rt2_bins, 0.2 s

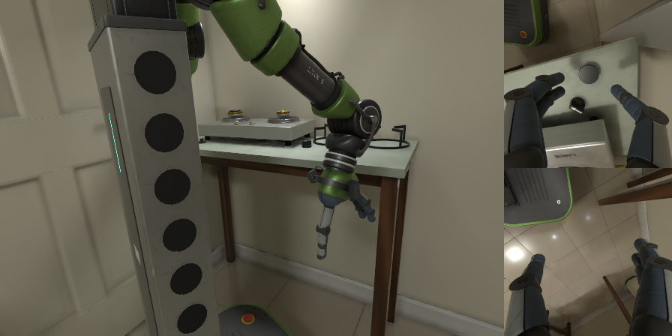R 193 -238 751, 25 0 -97, 97 0 25, 126, tips 0 -75 146, 12 74 147, -12 74 147. L 180 649 884, 0 -3 -100, -4 100 -3, 68, tips 0 43 145, 12 -42 147, -12 -42 147. Base. Camera -250 -578 1056, 52 81 -28, 83 -56 -6

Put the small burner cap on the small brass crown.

0 128 128 128 128 128 128 0 128 128 128 128 128 128 128 128 128 128 128 125 128 128 128 121 128 126 128 128 130 128 128 131 128 128 128 128
